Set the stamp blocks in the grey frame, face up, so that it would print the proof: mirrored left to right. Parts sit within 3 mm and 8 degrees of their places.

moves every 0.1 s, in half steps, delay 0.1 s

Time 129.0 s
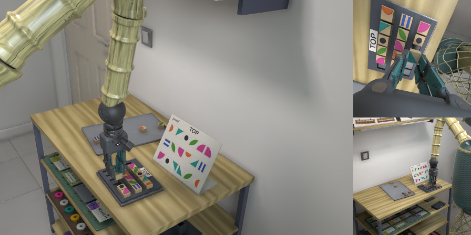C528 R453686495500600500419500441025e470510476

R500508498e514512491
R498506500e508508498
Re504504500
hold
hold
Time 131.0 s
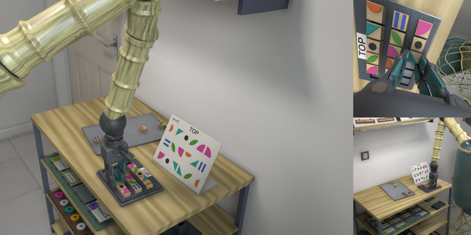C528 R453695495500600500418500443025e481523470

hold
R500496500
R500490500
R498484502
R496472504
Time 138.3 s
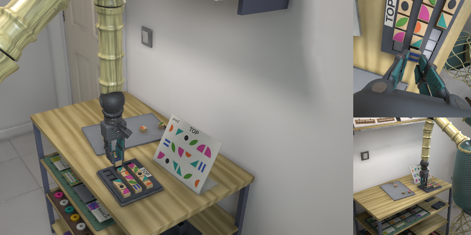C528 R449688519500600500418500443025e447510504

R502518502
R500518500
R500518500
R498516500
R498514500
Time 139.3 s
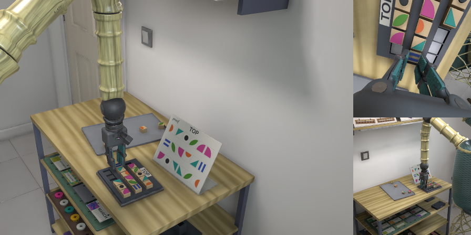C528 R449694520501600500418500443025e442517514

R498502500500500502510
R498500500500500502505
hold
R498496500
R498490500
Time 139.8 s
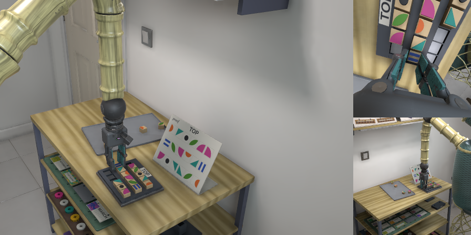C528 R449695519500600500418500443030e444517512

R498484500
R498472504
R496462512500496500500
R487464531500490500500e526476453
R478472553500484500504e527490465
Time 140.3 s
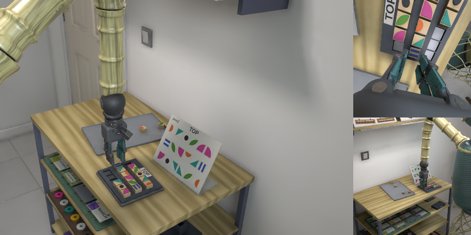C528 R449689521500600500418500442030e448512505

R469484577500480500500e527508481
R464494593500476500500e526524499
R460500598500472500500e521534513
R460500600502472500500e515536519
R460500600502474500500
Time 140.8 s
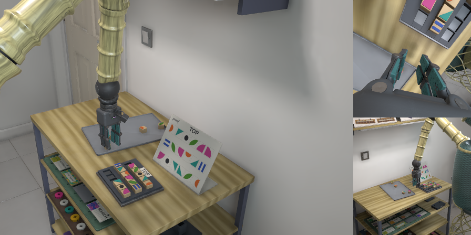C528 R440685542500600499432500427034e454515502

R462500598500474500500
R463504589500474500500
R469510577502478502500
R476512559502484502500
R484512541502488500500
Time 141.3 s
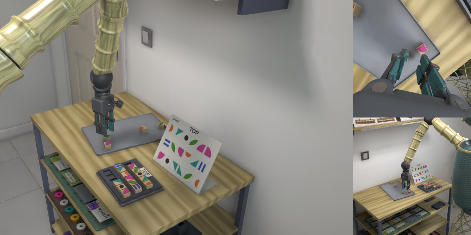C528 R430686567500600499451499413034e455525510

R489512522
R494512510502498500500
R498510502
R500506500
hold
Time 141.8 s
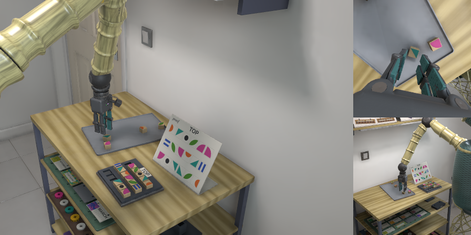C528 R428689573500600500457500410034e454530514

hold
hold
R500506500
R500516500
R500520500
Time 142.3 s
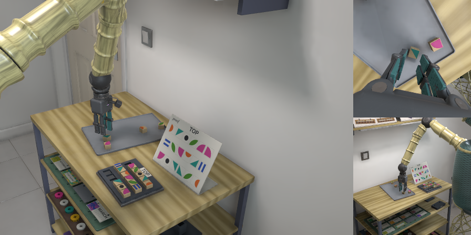C528 R428691573500600500456500410034e454530515

R500520500e502518508
R500520500
R500520500
R498514502
R498508500
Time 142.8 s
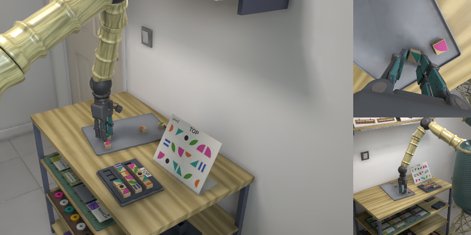C528 R428696573500600500456500410034e453535517

hold
hold
R500500500500500500481
hold
R498500500
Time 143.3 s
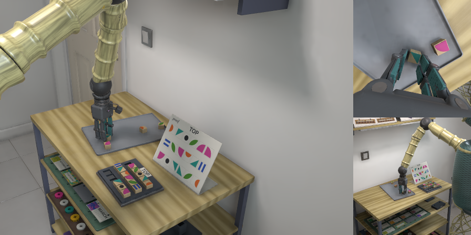C528 R428697573500600500456500410031e453535518

hold
hold
hold
R500490500
R500478500
R500466498
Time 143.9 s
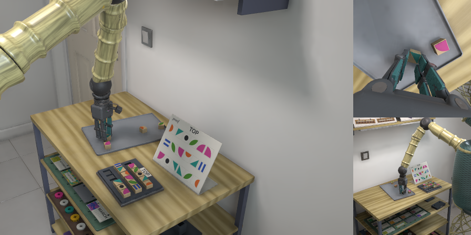C528 R428696573500600500456500410025e453535518

R500456494500502500500
R505452480500506500500
R510456460498508500500
R520470435498512500500e512458458
R525484415500518500500e508458460
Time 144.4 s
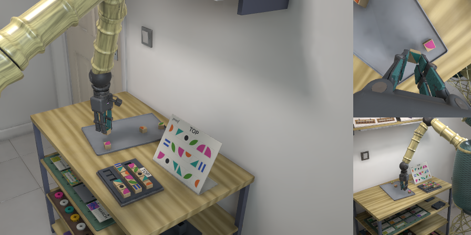C528 R429685569500600500453500412025e454525510

R526492405500520500500
R528496401498520500500
R528500401498520500500
R528502401498520500500
R528500399498520498500
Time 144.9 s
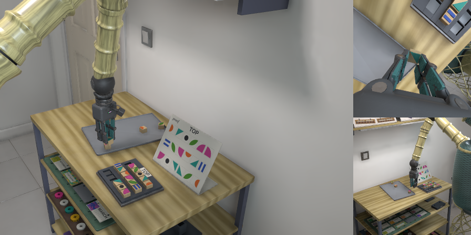C528 R437683543500600500438500422025e454514501

R528500399498520498500
R526500401500520500500
R526502403500518500500
R525506413498516498500
R521508423498516498500
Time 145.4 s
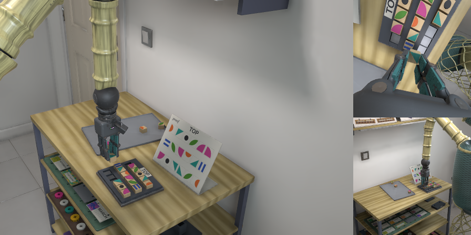C528 R445683515499600501424500435025e441506504

R516510443498512500500
R512512459498508500500
R507514476e479522533
R502512490e479520531
R498508498e489514518
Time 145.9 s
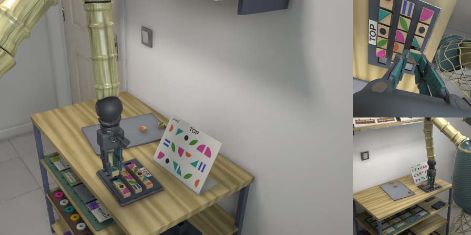C528 R449686501500600500418500443025e433510515

R500504498e494508510
R500504498e498504504
hold
hold
hold
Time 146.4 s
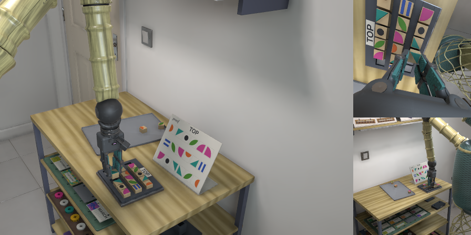C528 R449688501500600500418500443025e431512517

R500506500500502500500
R500514500
R500518502
R500518502
R500518500
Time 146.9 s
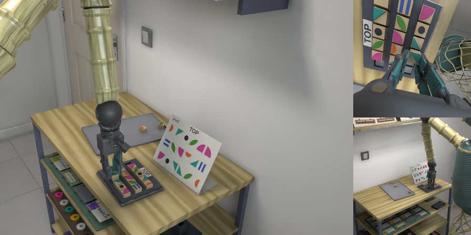C528 R449690501500600500418500443025e430515520

R500518500
R500516500
R498512500
R498506500
hold
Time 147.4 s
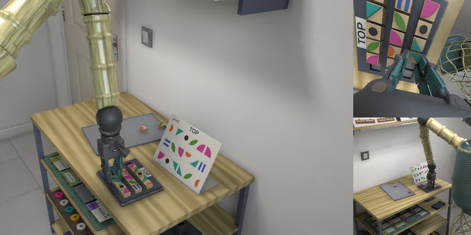C528 R449695501500600500418500443025e429521525

hold
R500502500500500500510
R500500500500500500505
hold
R498496500
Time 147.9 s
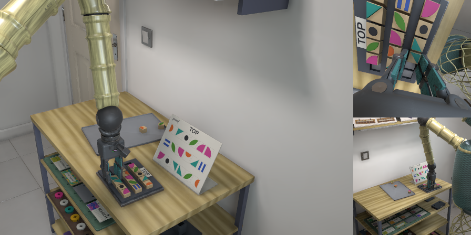C528 R449695501500600500418500443035e429521525

R498490500
R500484500
R498472504502498500500
R496464510500494500500
R491464526500482500500
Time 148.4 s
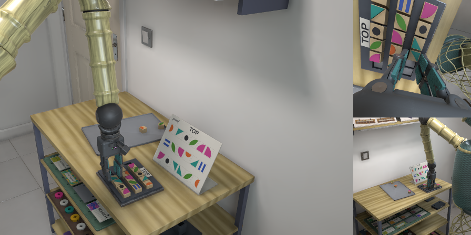C528 R449691501500600500418500443030e429517522

R486472545500468500504
R480486557500460500500
R478496565500454500500
R477500571500450500500e588500437
R477498577500446500500e609512426
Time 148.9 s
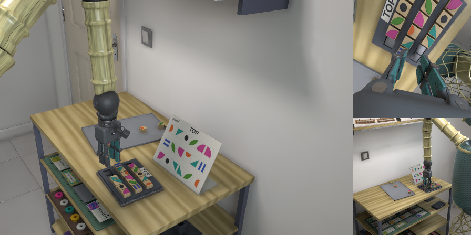C528 R445686513500600500439500421034e435508511

R475498579500444500500e598526440
R473500583500442500500e573536463
R471500587500442500500
R471498585502442502500
R473502579502444502500
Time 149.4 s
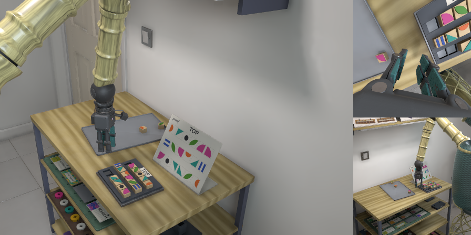C528 R438686536501600499489499401034e458515498

R477506571502450500500
R480510559500458500500
R484512545500470500500
R491512528502480500500e508526512
R497512514502488500500e506518508
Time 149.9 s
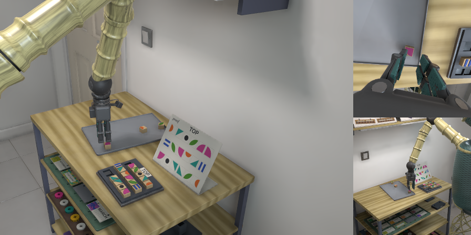C528 R432687554500600499531499405034e462525502

R498512504e502510506
R498508502e498506506
R498504500e498502504
Re500500502
hold
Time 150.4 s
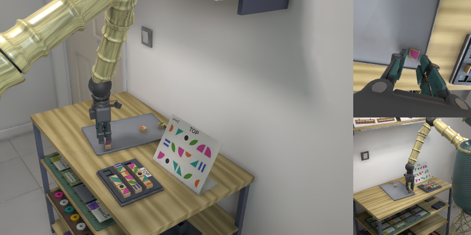C528 R431690556500600500537500407034e463528504

hold
hold
R498508500
R496518498500498502500
R496526498
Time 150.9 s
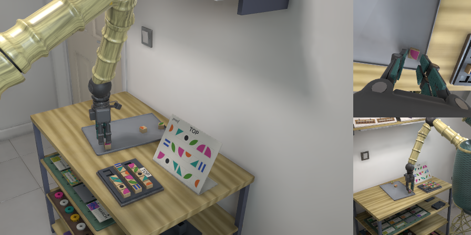C528 R431691555500600500537500407034e463529505

R498526498
R498520498
R498512500
R500506500
hold
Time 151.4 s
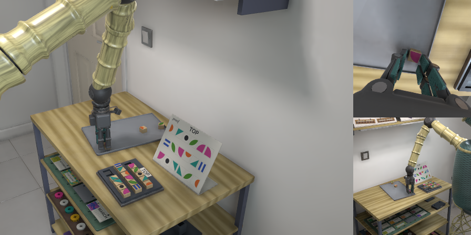C528 R431697555499600500537500407034e462533508

hold
R500500500500500498481
hold
R498498500500500500500
hold
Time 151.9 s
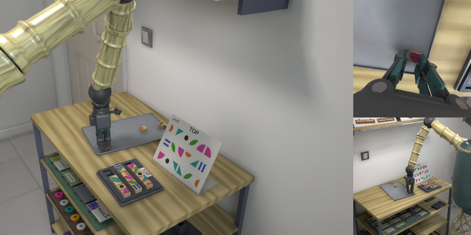C528 R431697555500600500537500407025e461533509

hold
hold
hold
R500490500
R500480500
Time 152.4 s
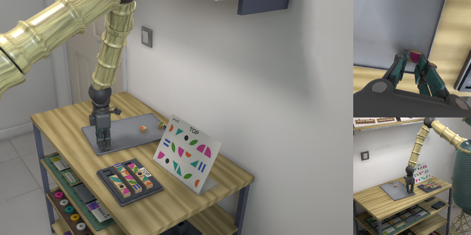C528 R431697555500600500537500407025e462533509

R500466498
R500456496500504500500
R508452490500514500500
R517456481500524500500
R529470469500540500500e509470462
